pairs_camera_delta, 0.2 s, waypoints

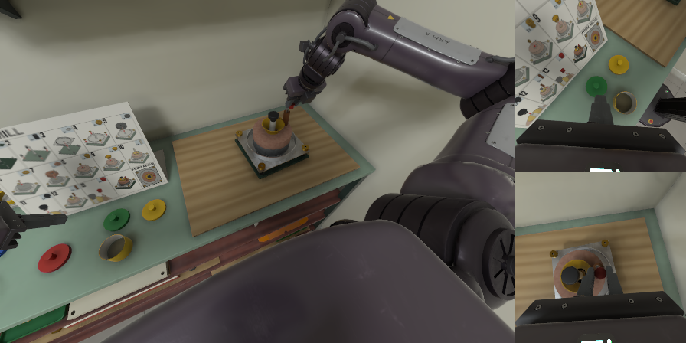R 122 -240 600, -18 12 98, 94 -29 21, 21. L -499 120 431, 27 16 95, 84 44 -31, 0. Base. Head -27 54. Camera 1438, 0 -58 -82

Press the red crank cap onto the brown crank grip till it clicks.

R: position x=-2 y=+12 z=-4 rotation rx=+0.0 ry=-0.3 rz=-0.6 grip=-21 | L: position x=+0 y=+0 z=+1 | base forward=+0 left=+0 turn_left=+0.0 | head pan=+0.2 tilt=+0.0
